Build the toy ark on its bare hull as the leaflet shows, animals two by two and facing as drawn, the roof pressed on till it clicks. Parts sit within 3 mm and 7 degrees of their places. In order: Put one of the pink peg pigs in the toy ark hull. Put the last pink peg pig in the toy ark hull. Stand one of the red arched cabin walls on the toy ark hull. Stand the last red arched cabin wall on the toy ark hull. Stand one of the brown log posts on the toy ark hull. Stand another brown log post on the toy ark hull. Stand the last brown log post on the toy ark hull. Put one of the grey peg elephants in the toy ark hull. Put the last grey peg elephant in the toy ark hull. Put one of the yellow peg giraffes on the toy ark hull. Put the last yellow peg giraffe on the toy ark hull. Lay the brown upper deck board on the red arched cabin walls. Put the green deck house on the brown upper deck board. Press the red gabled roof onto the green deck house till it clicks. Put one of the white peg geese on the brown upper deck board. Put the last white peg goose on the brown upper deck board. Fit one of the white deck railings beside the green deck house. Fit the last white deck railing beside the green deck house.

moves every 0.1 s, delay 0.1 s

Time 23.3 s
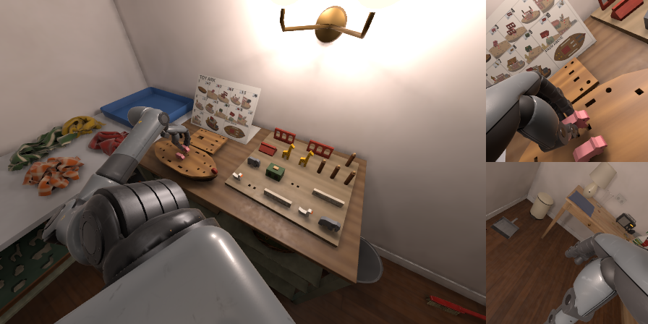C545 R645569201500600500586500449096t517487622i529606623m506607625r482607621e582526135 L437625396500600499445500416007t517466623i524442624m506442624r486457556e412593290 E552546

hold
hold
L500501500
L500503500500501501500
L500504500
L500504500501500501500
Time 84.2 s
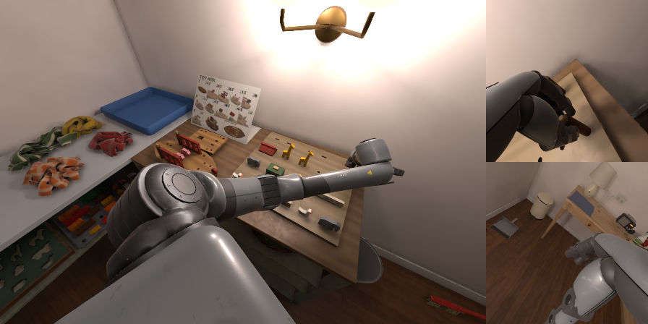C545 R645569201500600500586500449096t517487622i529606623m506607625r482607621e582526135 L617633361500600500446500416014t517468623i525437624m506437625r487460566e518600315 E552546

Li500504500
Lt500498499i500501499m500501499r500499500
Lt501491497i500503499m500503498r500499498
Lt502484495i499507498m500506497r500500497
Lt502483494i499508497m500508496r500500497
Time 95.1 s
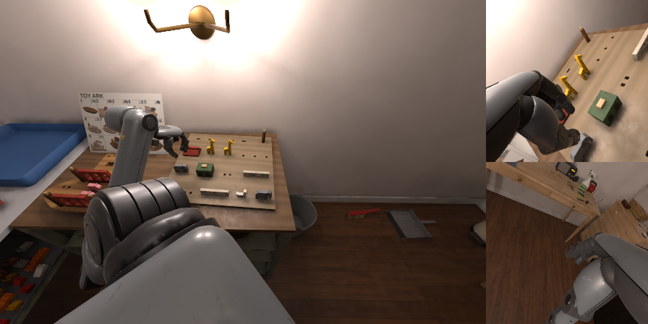C545 R645569201500600500586500449096t517487622i529606623m506607625r482607621e582526135 L445610370501600502446503416023t516473623i525433625m506433625r487459566e427612276 E552546

L529502521500497500500t501504500i500496500m500496500
L536503526500495500500
L541503529500493500500
L543503530500492500500
L543503531500492501500
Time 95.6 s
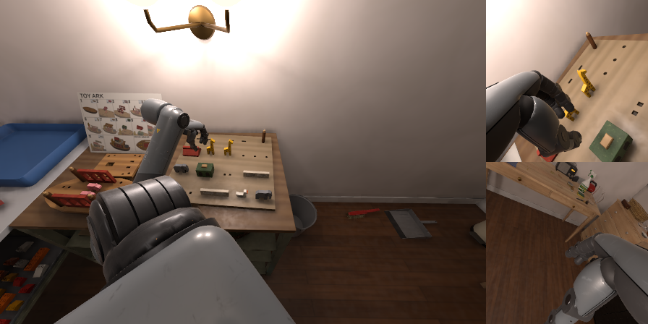C545 R645569201500600500586500449096t517487622i529606623m506607625r482607621e582526135 L464611384501600502455502411031t517477623i526430625m506429625r487459566e431612291 E552546

L544502531500492501500
L544502531500492500500
L544503531500492500500
L544503531500492500500
L543503531501492500500
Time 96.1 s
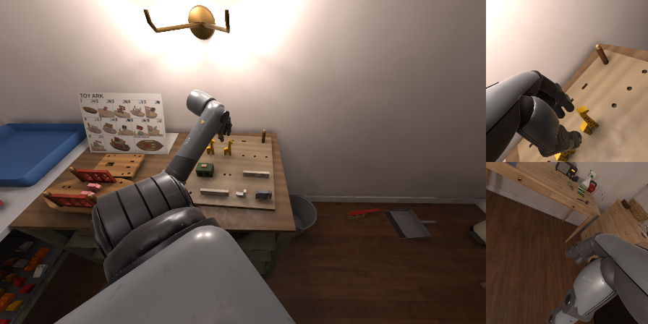C545 R645569201500600500586500449096t517487622i529606623m506607625r482607621e582526135 L488613402500600500470500405031t517477623i526429625m506429625r487459566e443610311 E552546

L544504530501492500500
L544505530500492500500
L544505531500492500500
L544506531501492499500
L544507530501492499500
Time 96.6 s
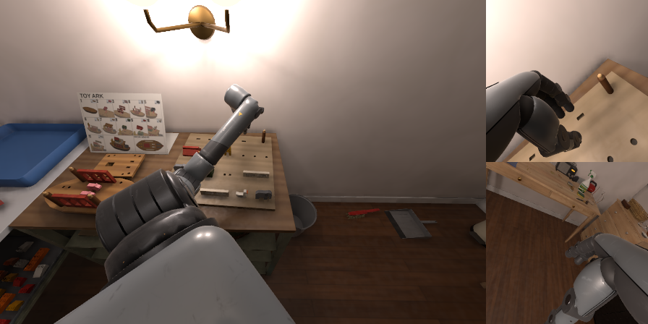C545 R645569201500600500586500449096t517487622i529606623m506607625r482607621e582526135 L509615417500600500483500401031t517477623i526429625m506429625r487459566e458606325 E552546

L543508529500493500500
L538510526500495500500
L532513522501497500500
L522515515
L513515509501499499500
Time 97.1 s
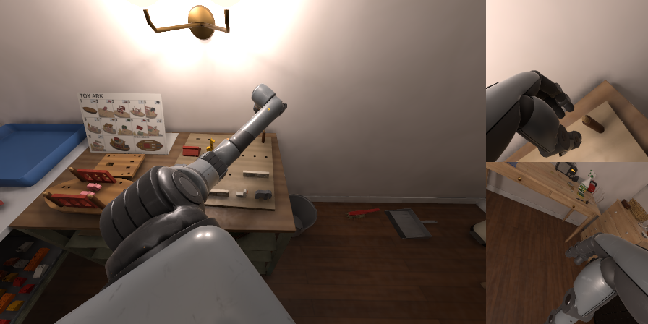C545 R645569201500600500586500449096t517487622i529606623m506607625r482607621e582526134 L530621432499600499494499400031t517477623i526429625m506429625r487459566e480597335 E552546

L506510503
L502504500
hold
hold
L500510500
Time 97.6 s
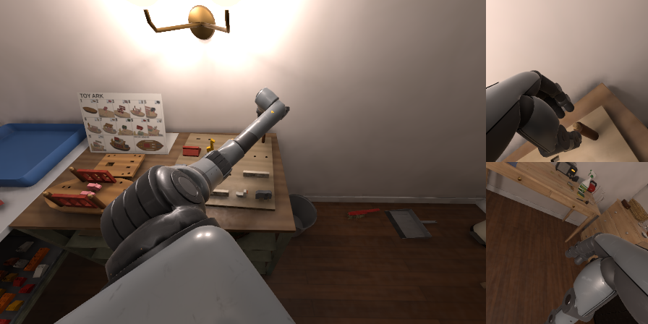C545 R645569201500600500586500449096t517487622i529606623m506607625r482607621e582526135 L532624433500600500494500400031t517477623i526429625m506429625r487459566e482597335 E552546

L499520500t500498500i500504500m500503500
L499522499t500492500i499509500m500509500
L500518500t500488500i499512500m500512500
L500511500i499506500m500506500
Lt500497500i500505499m500505499
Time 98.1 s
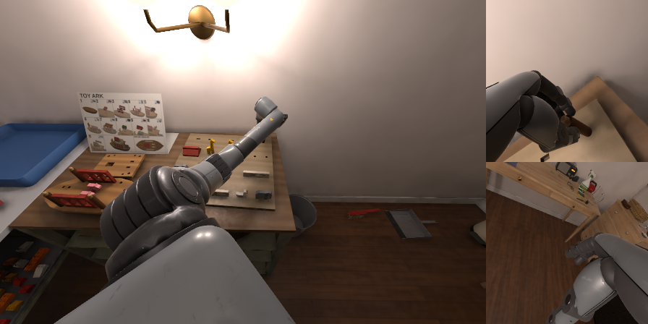C545 R645569201500600500586500449096t517487622i529606623m506607625r482607621e582526135 L532633433500600500494500400012t517468624i525439625m506439625r487459566e482600334 E552546

Lt500499499
Lt501492497i499507498m500506498r500500498
Lt502484494i499509497m500507496r500500497
Lt502483494m500507496
Lt501483495i499509497m500508497r500500497
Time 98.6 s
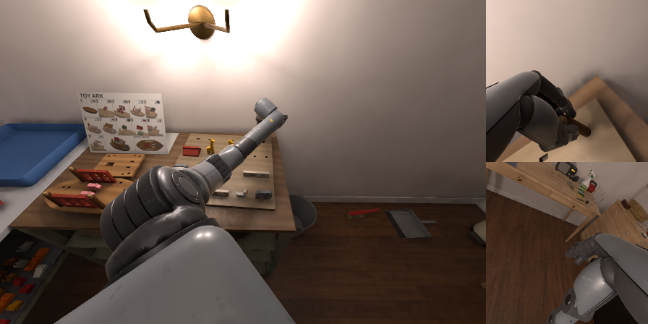C545 R645569201500600500586500449096t517487622i529606623m506607625r482607621e582526135 L532633433500600500494500400009t517467623i525441624m506441624r487459564e482600333 E552546

Lt501484495r500500497
Lm500508497
Lr500500497
L500498500
L500492500
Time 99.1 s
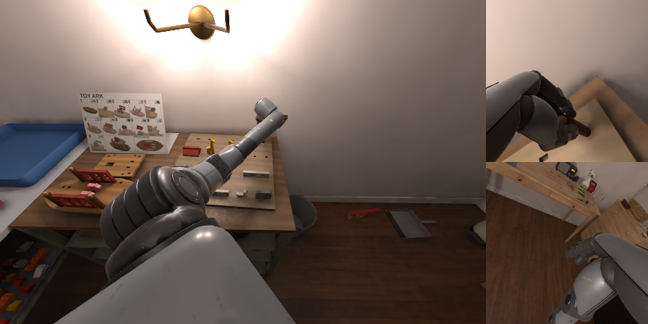C545 R645569201500600500586500449096t517487622i529606623m506607625r482607621e582526135 L532633433500600500494500400009t517467623i525442625m506441625r487459560e482600334 E552546

L500484500r500499498
L500474500
L500468500
L500468500r500499499
L500473500
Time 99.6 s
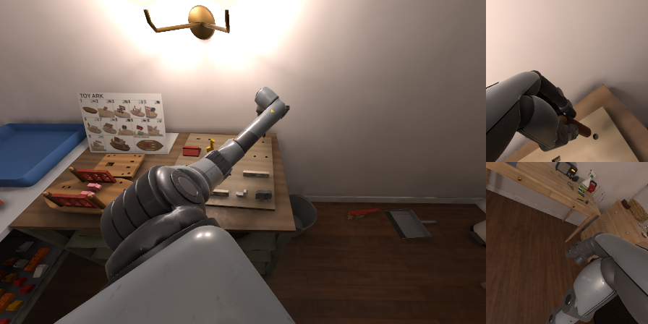C545 R645569201500600500586500449096t517487622i529606623m506607625r482607621e582526135 L532621433500600500494500400009t517467623i525442625m506441625r487458558e482597335 E552546

L500484500
L500495500
hold
hold
B500500501
B500500508
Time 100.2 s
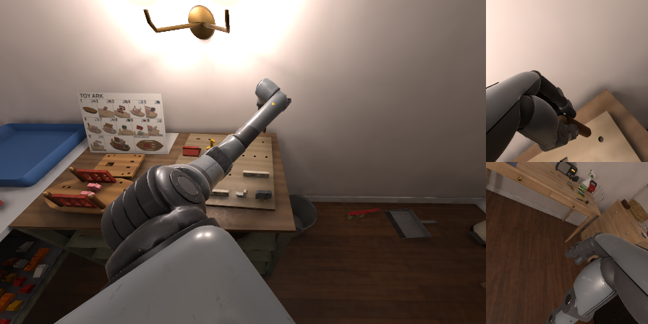C545 R645569201500600500586500449096t517487622i529606623m506607625r482607621e582526135 L532615433500600500494500400009t517467623i525442625m506441625r486458557e482595337 E552546

B500500521
R500500501 L498500500 B500500537
R499499503 L497501501 B500500550
B500500560
L498501501 B500500567
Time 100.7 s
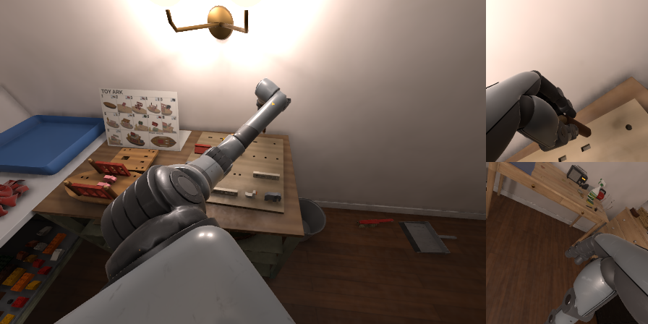C545 R645569201500600500586500449096t517487622i529606623m506607625r482607621e582526135 L531615433500600500494500400009t517467623i525442625m506441625r486458557e482595337 E552546

R500500500 B500500571
R500500500 L499499500 B500500573
B500500570
B500500565
B500500556
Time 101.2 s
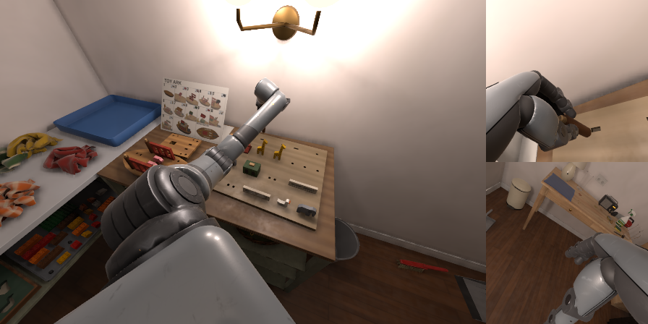C545 R645569201500600500586500449096t517487622i529606623m506607625r482607621e584526137 L531615433500600500494500400009t517467623i525442625m506441625r486458557e479595336 E552546

L501499499 B500500545
R500500498 B500500532
L502499499 B500500517
R500501497 L503500499
hold
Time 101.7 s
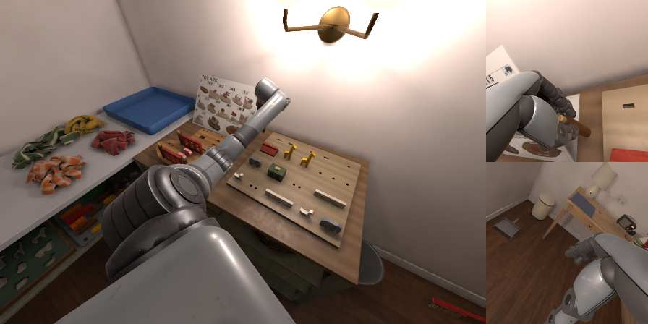C545 R645569201500600500586500449096t517487622i529606623m506607625r482607621e582526134 L531615433501600500494500400009t517467623i525442625m506441625r486458557e483595337 E552546

L501499499
hold
hold
hold
hold
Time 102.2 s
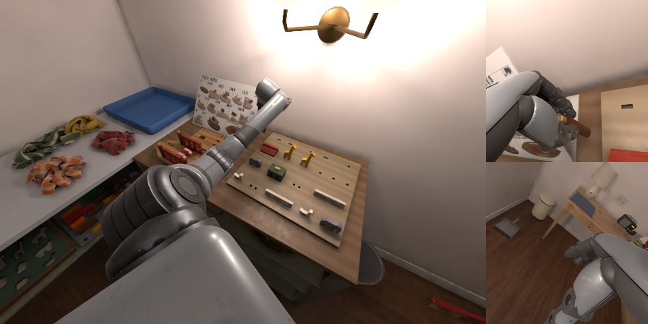C545 R645569201500600500586500449096t517487622i529606623m506607625r482607621e582526134 L532615433500600500494500400009t517467623i525442625m506441625r486458557e483595337 E552546

hold
L493496496
L484493491500501500500
L475492487500504500500
L467491483500507500500
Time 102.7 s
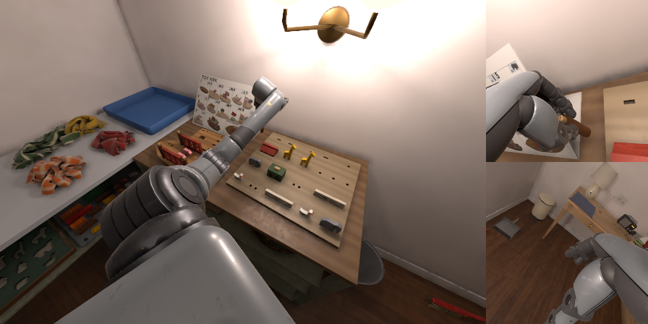C545 R645569201500600500586500449096t517487622i529606623m506607625r482607621e582526134 L527613430500600500493500400009t517467623i525442625m506441625r486458557e479597336 E552546

L461493479500509500500
L456496476499510500500
L454498475499511500500
L453499474499511500500t503484495m500509496
L453499474499511500500
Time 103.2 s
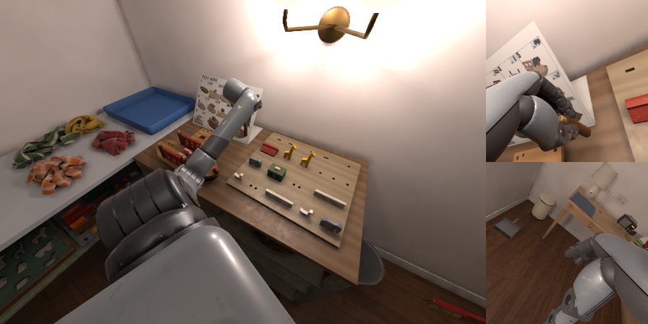C545 R645569201500600500586500449096t517487622i529606623m506607625r482607621e582526135 L502611416500600501473501404009t517467623i525442625m506441625r486458557e456606324 E552546

L453499474499511500500
L453499475500511500500
L453499475500512500500
L453501474499512501500
L454503475499511501500
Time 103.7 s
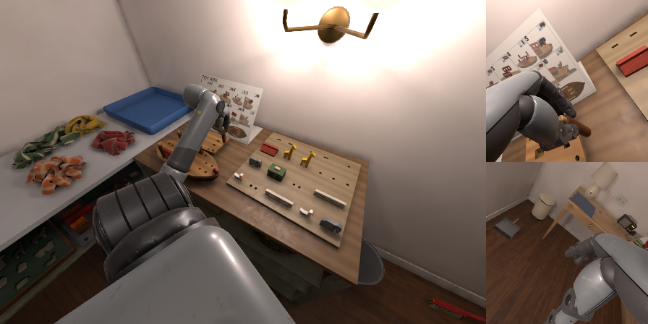C545 R645569201500600500586500449096t517487622i529606623m506607625r482607621e582526135 L479610404500600501454501411009t518467623i525442625m506441624r486458557e442609312 E552546

L459506477499508500500
L466509480499505500500
L477513487
L487514493
L494509497
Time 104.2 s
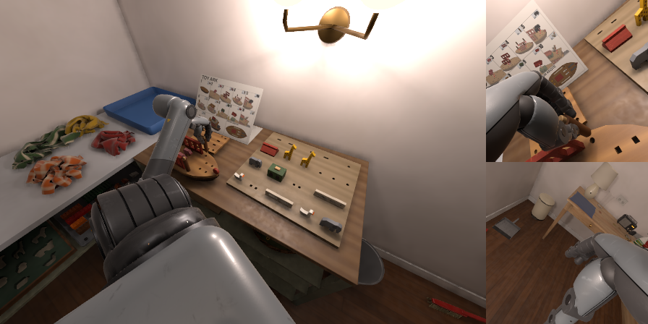C545 R645569201500600500586500449096t517487622i529606623m506607625r482607621e582526135 L461616393500600500445500417009t518467623i525442625m506441624r486458557e433612298 E552546

L498503500
hold
L500500500
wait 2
L500501500
L499503500502500500500
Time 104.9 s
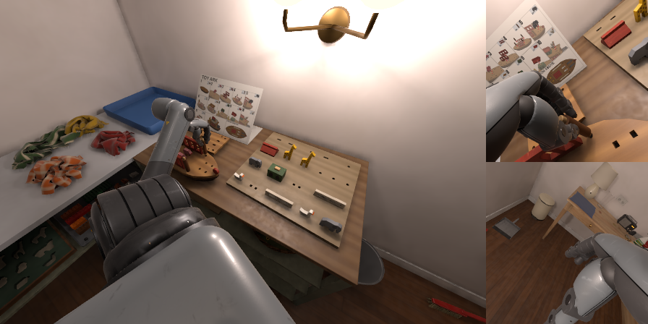C545 R645569201500600500586500449096t517487622i529606623m506607625r482607621e582526135 L461617393500600500445500417009t518467623i525442625m506441624r486458557e433612297 E552546

L499504499
L499505499502500500500
L499504500502500500500t501484495m500508496
L500504500
L500504500
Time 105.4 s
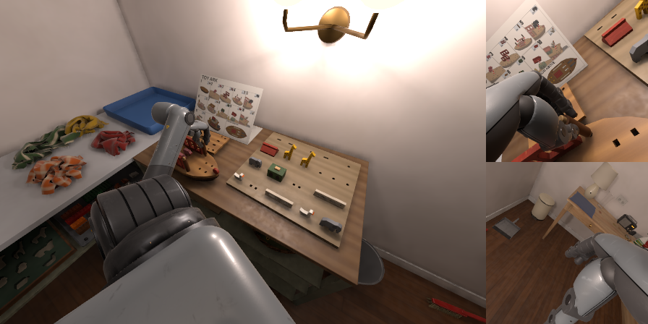C545 R645569201500600500586500449096t517487622i529606623m506607625r482607621e582526135 L460619393500600504445503417009t517467623i525442625m506441624r486458557e434613294 E552546

L500504500
L500504500
L500504500
L500504500
L500504500
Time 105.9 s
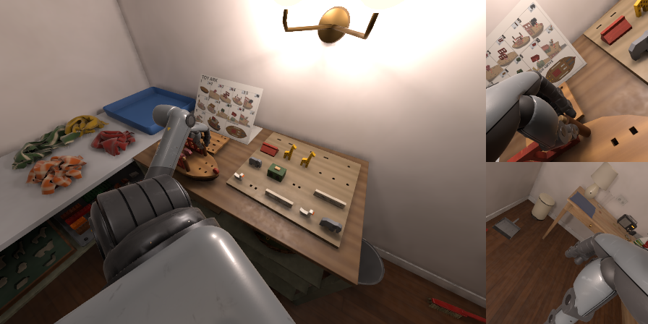C545 R645569201500600500586500449096t517487622i529606623m506607625r482607621e582526135 L460621393500600504445503417009t517467623i525442625m506441624r486458557e434614293 E552546

hold
L500501500
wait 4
L500501500
hold
hold
L500502500t501492498i500504499m500504499
Lt501500500i500501500m500501500
Lt500501500i500499500m500499500
Lt500501500i500498500m500498500
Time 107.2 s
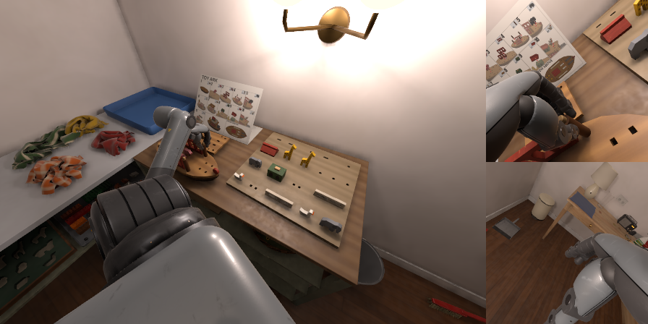C545 R645569201500600500586500449096t517487622i529606623m506607625r482607621e582526135 L460622393500600504445503417011t517468623i525441625m506441625r486458557e434614293 E552546

L500502500t500501500i500497500m500498500
Lt500502500i500497500m500497500
Lt500505500i501494500m500494500r500501503
Lm500495500r500501505
Lt500502500m500497500r500501505
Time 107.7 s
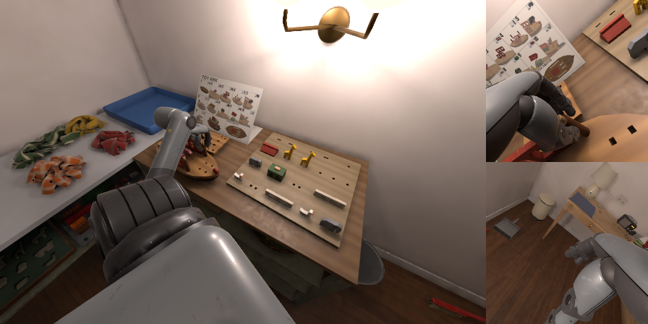C545 R645569201500600500586500449096t517487622i529606623m506607625r482607621e582526135 L460623393500600504445503417020t517472623i525436625m506435625r487458559e434614293 E552546

L500499500r500501505
L500491500r500501505
L500479500t500501500i500499500
L503468500t500502500i500498500m500498500
L509461500
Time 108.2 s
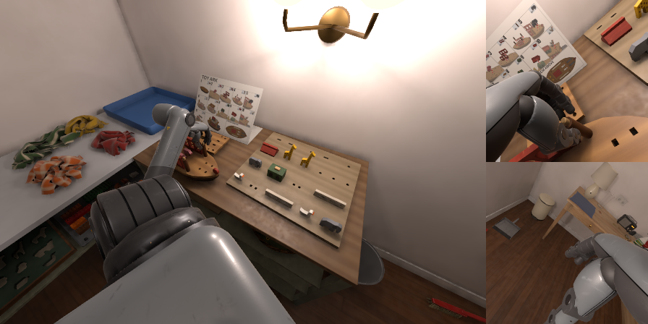C545 R645569201500600500586500449096t517487622i529606623m506607625r482607621e582526135 L460617393500600504445503417024t517473623i525433625m506433625r487460566e433612296 E552546

L524475499
L541498497
L550512497499501500500
L552517497
L551518496499500500500
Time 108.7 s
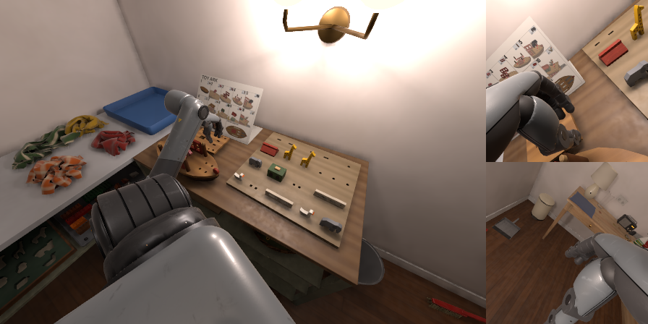C545 R645569201500600500586500449096t517487622i529606623m506607625r482607621e582526135 L479612392499600503444502417027t517475623i525431625m506431625r487460566e438613302 E552546

L550518496499500500500
L551519496499501499500
L550520496
L546520497
L539520497499501500500
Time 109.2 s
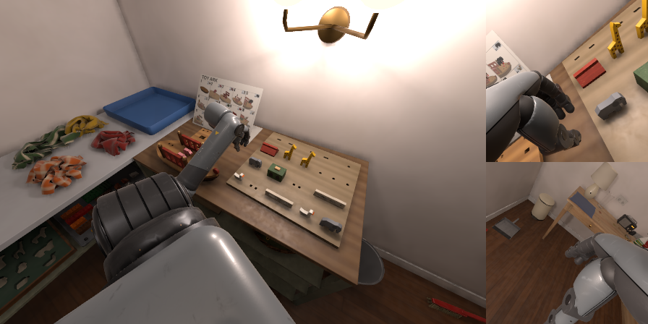C545 R645569201500600500586500449096t517487622i529606623m506607625r482607621e582526135 L504621390500600501444501417027t517475623i525431625m506431625r487460566e446616305 E552546

L528519497
L517518498
L508512499
L503505499
hold
